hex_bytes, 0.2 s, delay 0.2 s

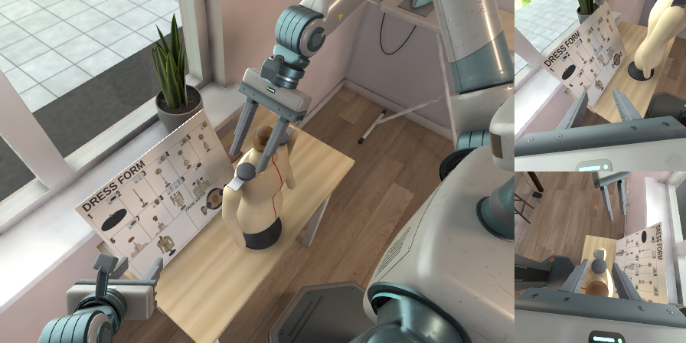R 1 548 427, -33 85 -41, -78 -1 62, 58. L -213 680 246, 1 74 67, 100 0 0, 60. Base. Camera 948, 3 81 58, 100 -4 0

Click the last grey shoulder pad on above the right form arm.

7487EB61D8008008008CC800800800800800800883800800800
